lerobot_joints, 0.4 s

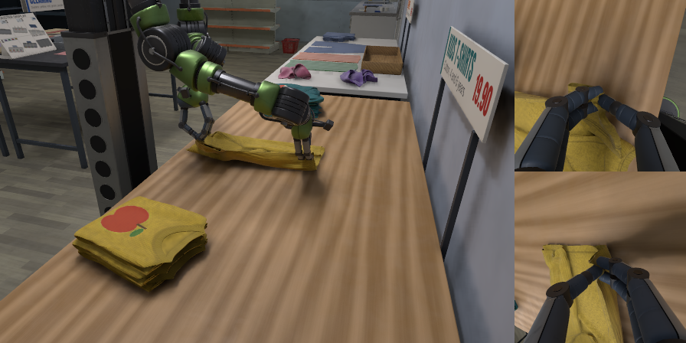R joints 2 17 59 62 -81 72, 578 -91 55, 11 35 -93, 3 -94 -35, 0, tips 0 -5 145, 12 3 147, -12 4 147. L joints -56 -5 100 33 -88 56, 276 -164 101, 29 -37 -88, -96 -18 -23, 0, tips 0 5 140, 12 -5 144, -12 -5 144. Torso joints 757. Base. Camera 741 -1092 504, -27 85 -45, 95 30 0
{"right_j1.pos": 1.8, "right_j2.pos": 17.5, "right_j3.pos": 59.5, "right_j4.pos": 62.0, "right_j5.pos": -81.4, "right_j6.pos": 72.1, "right_grip.pos": 0, "right_thumb_x.pos": 0.0, "right_thumb_y.pos": -5.0, "right_thumb_z.pos": 144.9, "right_index_x.pos": 11.5, "right_index_y.pos": 3.3, "right_index_z.pos": 147.1, "right_middle_x.pos": -11.5, "right_middle_y.pos": 3.6, "right_middle_z.pos": 147.1, "left_j1.pos": -55.7, "left_j2.pos": -4.9, "left_j3.pos": 100.0, "left_j4.pos": 33.4, "left_j5.pos": -88.0, "left_j6.pos": 56.0, "left_grip.pos": 0, "left_thumb_x.pos": 0.0, "left_thumb_y.pos": 5.3, "left_thumb_z.pos": 140.1, "left_index_x.pos": 11.5, "left_index_y.pos": -4.8, "left_index_z.pos": 143.9, "left_middle_x.pos": -11.5, "left_middle_y.pos": -5.2, "left_middle_z.pos": 143.7, "t1.pos": 756.9, "forward.pos": 0.0, "left.pos": 0.0, "turn_left.pos": 0.0}

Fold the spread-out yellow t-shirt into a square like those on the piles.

{"right_j1.pos": 7.2, "right_j2.pos": 22.9, "right_j3.pos": 45.1, "right_j4.pos": 69.3, "right_j5.pos": -86.1, "right_j6.pos": 62.4, "right_grip.pos": 0, "right_thumb_x.pos": 0.0, "right_thumb_y.pos": 27.2, "right_thumb_z.pos": 122.1, "right_index_x.pos": 11.5, "right_index_y.pos": -24.7, "right_index_z.pos": 130.3, "right_middle_x.pos": -11.5, "right_middle_y.pos": -24.5, "right_middle_z.pos": 130.4, "left_j1.pos": -57.4, "left_j2.pos": 1.5, "left_j3.pos": 85.7, "left_j4.pos": 37.6, "left_j5.pos": -77.7, "left_j6.pos": 58.4, "left_grip.pos": 0, "left_thumb_x.pos": 0.0, "left_thumb_y.pos": -13.8, "left_thumb_z.pos": 128.6, "left_index_x.pos": 11.5, "left_index_y.pos": 14.1, "left_index_z.pos": 133.5, "left_middle_x.pos": -11.5, "left_middle_y.pos": 13.5, "left_middle_z.pos": 133.6, "t1.pos": 756.9, "forward.pos": 0.0, "left.pos": 0.0, "turn_left.pos": 0.0}
